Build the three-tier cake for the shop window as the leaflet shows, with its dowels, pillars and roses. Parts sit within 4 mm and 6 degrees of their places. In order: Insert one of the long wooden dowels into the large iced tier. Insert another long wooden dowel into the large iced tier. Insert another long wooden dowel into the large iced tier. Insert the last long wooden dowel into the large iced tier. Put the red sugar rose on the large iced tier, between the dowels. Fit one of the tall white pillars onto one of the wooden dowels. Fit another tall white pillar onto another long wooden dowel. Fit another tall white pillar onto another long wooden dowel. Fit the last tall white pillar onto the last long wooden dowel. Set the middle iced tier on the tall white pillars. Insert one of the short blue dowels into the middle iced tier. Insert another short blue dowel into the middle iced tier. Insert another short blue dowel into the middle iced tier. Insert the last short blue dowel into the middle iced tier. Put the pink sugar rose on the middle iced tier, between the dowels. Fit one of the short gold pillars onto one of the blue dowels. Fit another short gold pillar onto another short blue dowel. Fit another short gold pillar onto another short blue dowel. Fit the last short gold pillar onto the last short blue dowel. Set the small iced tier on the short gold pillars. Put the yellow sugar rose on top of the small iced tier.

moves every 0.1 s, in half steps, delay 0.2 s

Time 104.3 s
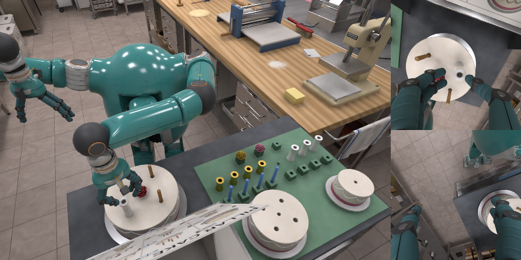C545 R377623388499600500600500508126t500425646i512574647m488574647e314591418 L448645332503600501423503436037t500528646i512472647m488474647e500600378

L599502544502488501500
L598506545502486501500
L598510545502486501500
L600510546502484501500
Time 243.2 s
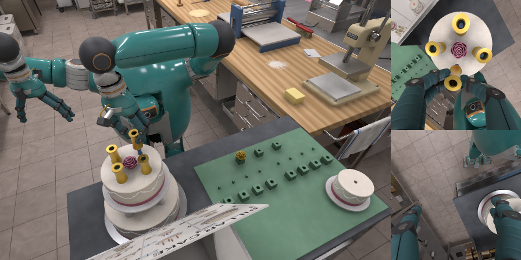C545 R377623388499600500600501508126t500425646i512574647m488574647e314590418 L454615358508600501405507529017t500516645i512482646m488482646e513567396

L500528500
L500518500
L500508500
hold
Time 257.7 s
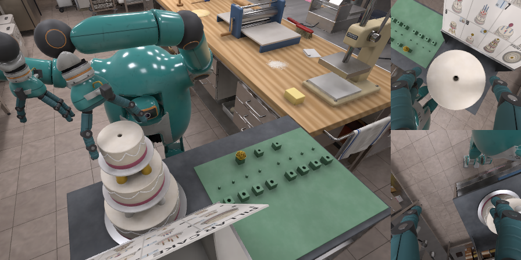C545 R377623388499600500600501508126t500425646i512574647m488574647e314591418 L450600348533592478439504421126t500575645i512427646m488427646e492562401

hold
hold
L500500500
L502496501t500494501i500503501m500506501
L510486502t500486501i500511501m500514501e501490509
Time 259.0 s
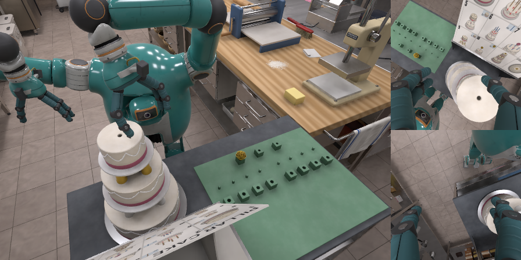C545 R377623387499600500600501508126t500425646i512574647m488574647e314591418 L474591353530593480439503421089t500556646i512449647m488451647e515555410

L571564528508500507500t500491500i500511500m500504500e587520524
L570572530507500509500t500491500i500505500m500505500
L567572533507500509500t500491500i500505500
L566576535507500509500t500492500
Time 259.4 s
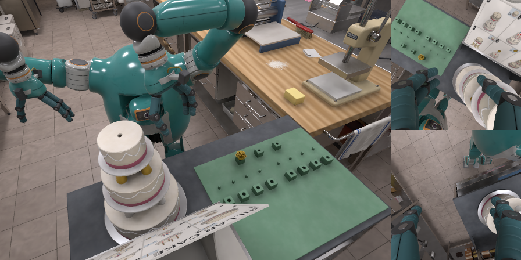C545 R377623387500600500600500508126t500425646i512574647m488574647e314591418 L488600358526595483439503421070t500548646i512460647m488461647e530558414

L563574536505500509500t500500499i500505499m500504499
L562574538507500509500t500494499i500508499m500508499
L562574540507500509500t500497500i500501500m500502500
L562574540507500509500t500491499i500503499m500504499
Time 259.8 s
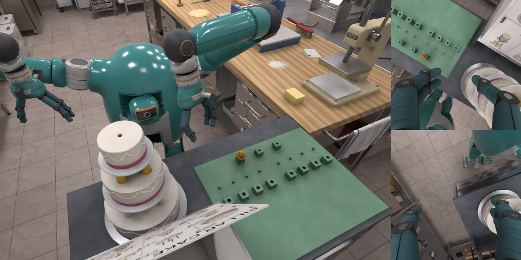C545 R377623387500600500600500508126t500425646i512574647m488574647e314590418 L504619367518598488438502421056t500540645i512466647m488466647e553569423

L561576541507502509500t500499500i500496500m500496500
L559576541505502509500t500501500
L558576543505500509500
L556576544505500509500
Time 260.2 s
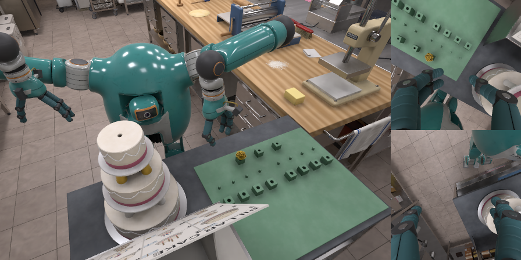C545 R377623387500600500600500508126t500425646i512574647m488574647e314590418 L516633375512599492438501422047t500533645i512469646m488469646e564577430

L556578544506500507500
L553576545506500507500
L551576544506500507500
L548578541504500506500
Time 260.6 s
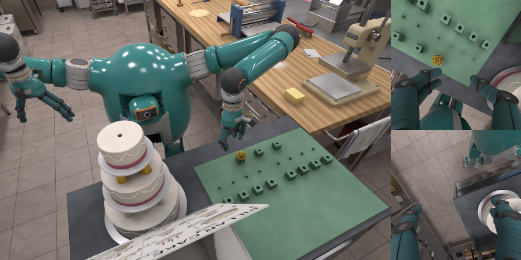C545 R377623388499600500600500508126t500425646i512574647m488574647e314590418 L529651384506600496438500422053t500535645i512465646m488465646e574589444

L542572536502500505500
L528558526
L514542514502500501500
L505522504
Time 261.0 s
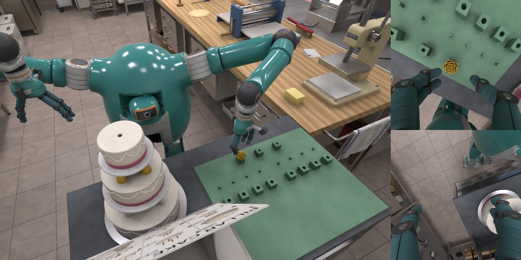C545 R377623388499600500600501508126t500425646i512574647m488574647e314590418 L540669394500600499438500421053t500535645i512465646m488465646e578598458

L500506500500500500500
hold
hold
hold
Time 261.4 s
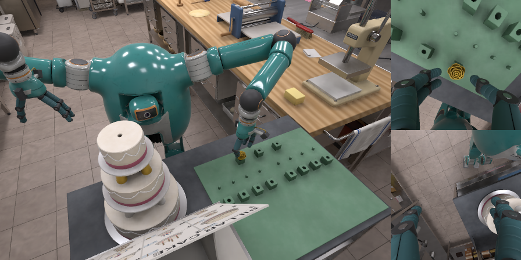C545 R377623387499600500600501508126t500425646i512574647m488574647e314590418 L541673395500600500438500422053t500535645i512465646m488465646e578599458

hold
L499518497t500495500i500505500m500505500
L496536499500502500500
L498542499t500495500i500505500m500505500
L498538499t500495500i500505500m500505500
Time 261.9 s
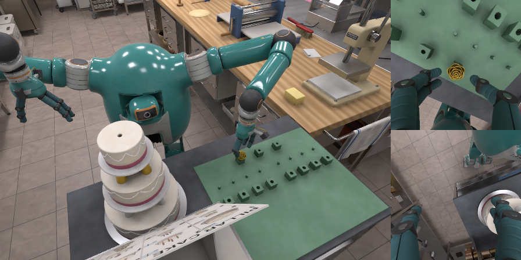C545 R377623388499600500600501508126t500425646i512574647m488574647e314590418 L541675395500600500438500422051t500535645i512466646m488466646e578599457

L500522500t500495500i500505500m500505500
Lt500495500i500505500m500505500
Lt500495500i500505500m500505500
Lt500501500i500501500m500504500
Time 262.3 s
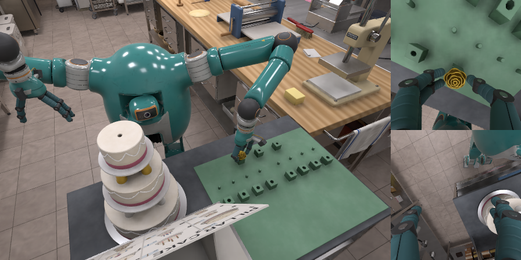C545 R377623387499600500600501508126t500425646i512574647m488574647e314590418 L541682395500600500437500422037t500527645i512473646m488473646e578599454

L500500500t500499500m500500501
Lt500495498i500503499m500502499
Lt500490498i500506499m500504499
Lt500492498
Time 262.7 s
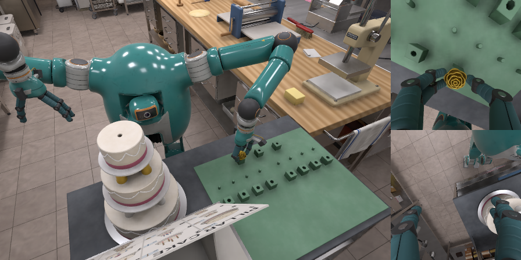C545 R377623387499600500600501508126t500425646i512574647m488574647e314590418 L541682395500600500437500422035t500527646i512474647m488475647e578599454

Lm500505499
hold
L500498500
L500482500
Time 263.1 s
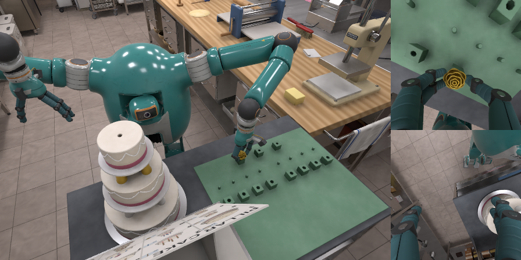C545 R377623387499600500600501508126t500425646i512574647m488574647e314590418 L541682395500600500437500422032t500524645i512475647m488475647e578599454

L500464500
L498450499
L494440493
L478430479
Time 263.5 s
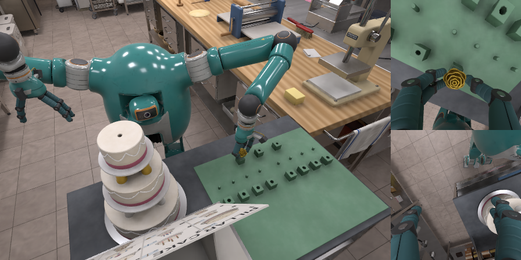C545 R377623388499600500600501508126t500425646i512574647m488574647e314590418 L540675395500600499437500422032t500524645i512475647m488476647e578598457

L463422464502502501500
L452418457e482464443
L449418456500504500500t500492498i500507498m500506498e476454441
L447418455i500508498m500507498
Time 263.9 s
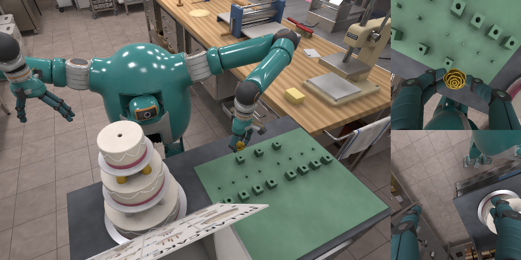C545 R377623387499600500600501508126t500425646i512574647m488574647e314590418 L533659388500600500436500423032t500524645i512475647m488476647e576593449

L445420454500502500500
L443422454500504500500
L440422455500504500500
L440420457500504500500
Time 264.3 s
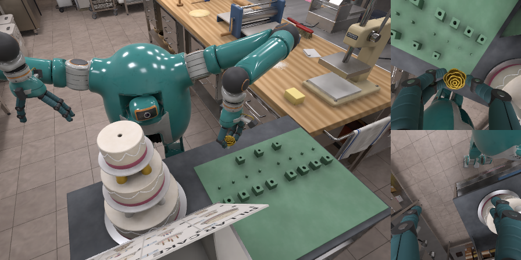C545 R377623388499600500600501508126t500425646i512574647m488574647e314591418 L521641378500600500434500425032t500525645i512475647m488476646e569583436

L442420457500504500500e447452449
L439422459500504500500e441452453
L438424460500504500500
L438424460500504500500
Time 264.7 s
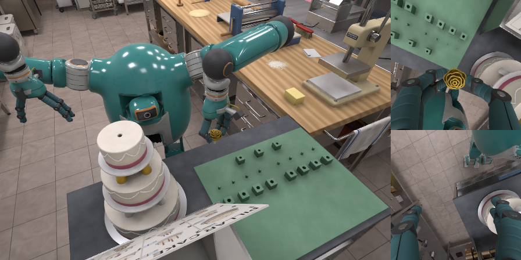C545 R377623387499600500600501508126t500425646i512574647m488574647e314591418 L507623369500600500432500427032t500525645i512475647m488476646e557573424

L438424462500504500500
L434424465500506500500
L432424466
L432424466498504499500t500491497i500508498e414468468
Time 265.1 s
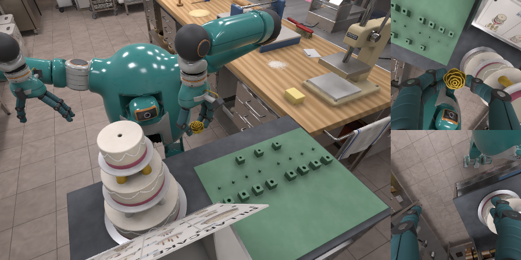C545 R377623387499600500600501508126t500425646i512574647m488574647e314591418 L493605361500600501429500430032t500525645i512475647m488476646e542565414

L431424468e410472473
L432426471500502500500e403480472
L429430474500504500500e394484475
L426454475
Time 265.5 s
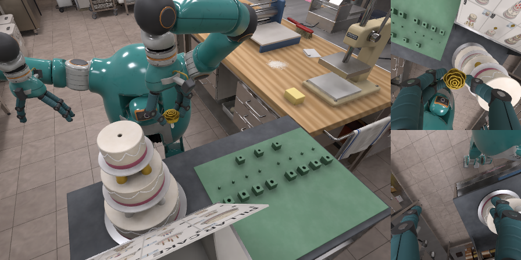C545 R377623388499600500600501508126t500425646i512574647m488574647e314590418 L478588354500600501427500432032t500524645i512475647m488476646e522559407

L419478476498502499500
L414496479500502500500
L415506481500502500500e402516487
L438518488498502499500e440510493
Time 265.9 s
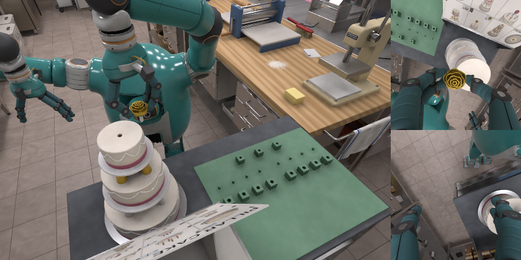C545 R377623387499600500600501508126t500425646i512574647m488574647e314590418 L460582350500600501425500434032t500524645i512475647m488476646e498560402

L462522493e479508498
L486514499e496500500
hold
hold
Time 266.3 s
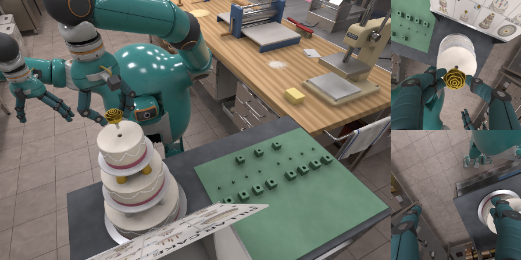C545 R377623388499600500600501508126t500425646i512574647m488574647e314591418 L450586348500600500425500434032t500524645i512475647m488476646e490562401

hold
L498502493501500498500
L500506489503500497500
L498514493
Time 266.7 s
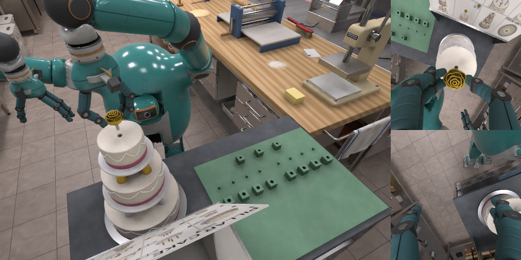C545 R377623387499600500600501508126t500425646i512574647m488574647e314590418 L450586348500600500425500434032t500524645i512475647m488476646e490562401

L499518497
L502518501
L502520501
L499526502
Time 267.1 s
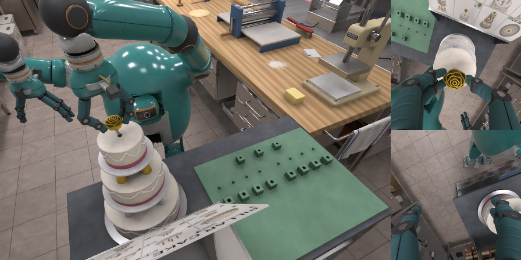C545 R377623387499600500600501508126t500425646i512574647m488574647e314590418 L450589346502600502425502434032t500524645i512475647m488476646e488564399

L499532502
L502526501
L502516501
L500508500
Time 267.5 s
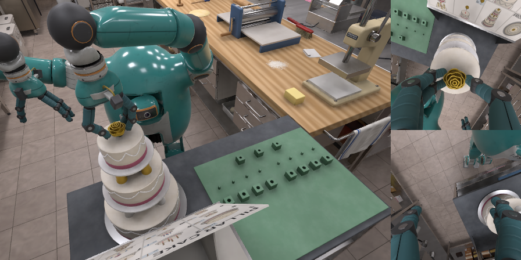C545 R377623387499600500600501508126t500425646i512574647m488574647e314590418 L450595347502600502425502434032t500524645i512475647m488476646e494563399

hold
L500500500
hold
Lt500494499i500506499m500505499
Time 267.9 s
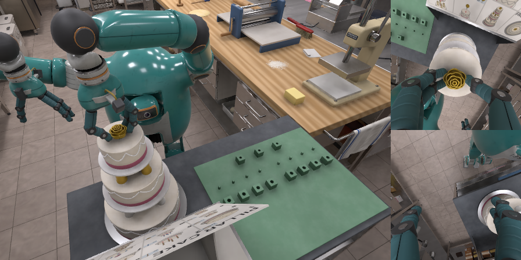C545 R377623388499600500600501508126t500425646i512574647m488574647e314590418 L450596347502600502425502434032t500524645i512475647m488476646e495563399

Lt500498500i500502500m500502500
L500498500t500501500i500499500m500499500
L500490500t500502500i500498500m500498500
L501480503t500503500i500497500m500496500
L500470504t500504500i500496500m500496500
L503462508t500512500i500489500m500489500
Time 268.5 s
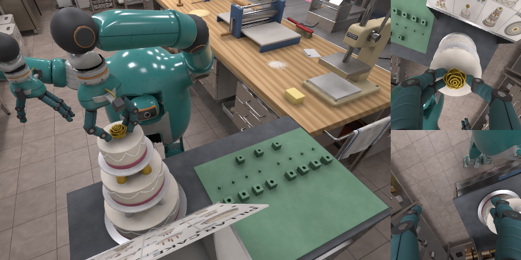C545 R377623387499600500600501508126t500425646i512574647m488574647e314590418 L450595347502600502425502434035t500526645i512474647m488475647e495563399

L507460520t500515500i500485500m500485500
L514462536
L524474553t500507500e552464538
L530488566
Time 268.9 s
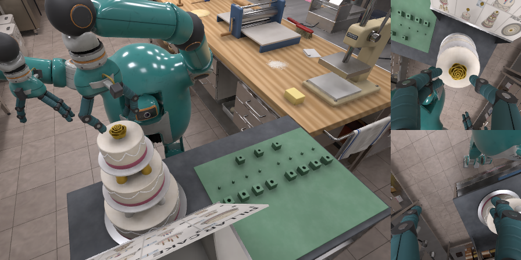C545 R377623387499600500600501508126t500425646i512574647m488574647e314590418 L452587350502600502425502434061t500539646i512461647m488462647e494560402

L532494571
L529492572
L528494569
L528494565
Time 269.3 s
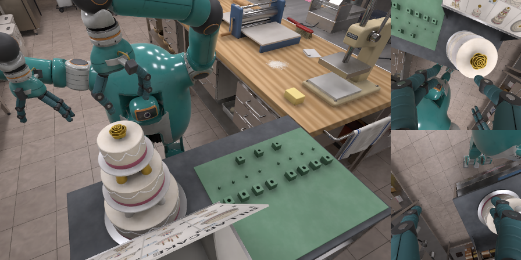C545 R377623388499600500600501508126t500425646i512574647m488574647e314591418 L457584362502600501425502434069t500544646i512457647m488458647e506554409

L522496552
L516498536
L508498518
hold
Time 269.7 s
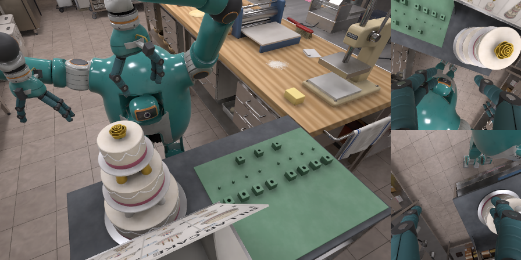C545 R377623388499600500600500508126t500425646i512574647m488574647e314591418 L463583376502600501425502434069t500544646i512457647m488458647e518551417

hold
hold
hold
hold
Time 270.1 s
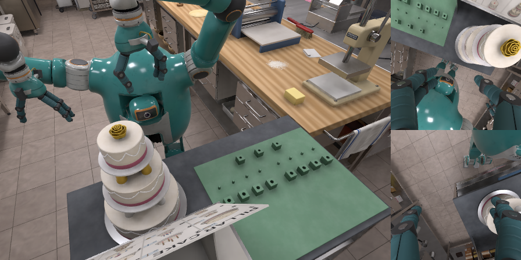C545 R377623387499600500600501508126t500425646i512574647m488574647e314591418 L464583379502600501425502434069t500544646i512457647m488458647e520551418

hold
hold
hold
hold
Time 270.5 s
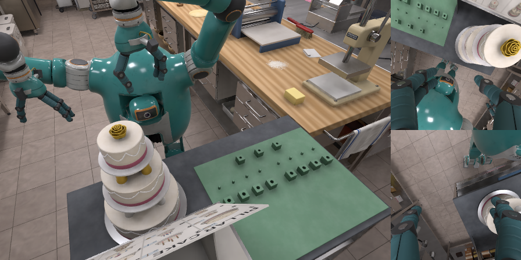C545 R377623388499600500600501508126t500425646i512574647m488574647e314591418 L464583379502600502425503434069t500544646i512457647m488458647e520551418

hold
hold
hold
hold
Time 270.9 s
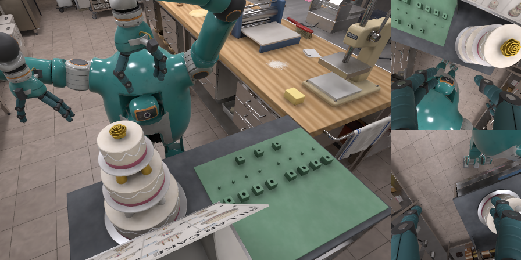C545 R377623387499600500600501508126t500425646i512574647m488574647e314591418 L464583379502600502425503434069t500544646i512457647m488458647e520551418

done
